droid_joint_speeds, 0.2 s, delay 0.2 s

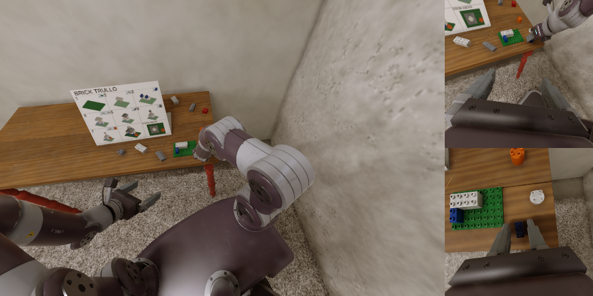R joints -7 -2 96 62 65 -14 138, 459 -188 26, 50 -16 -85, -30 -95 0, 36. L joints 16 -3 40 138 105 47 6, 324 100 187, 43 -61 -66, -82 -58 0, 94. Torso joints 676. Base. Camera 1 -36 781, 48 -28 -83, -51 -86 0

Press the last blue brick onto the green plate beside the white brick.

[-0.01, 0.00, 0.00, 0.01, 0.01, 0.00, 0.00, 0.62, 0.00, 0.00, 0.00, 0.00, 0.00, 0.00, 0.00, 0.00, 0.000, 0.000, 0.000, 0.00]
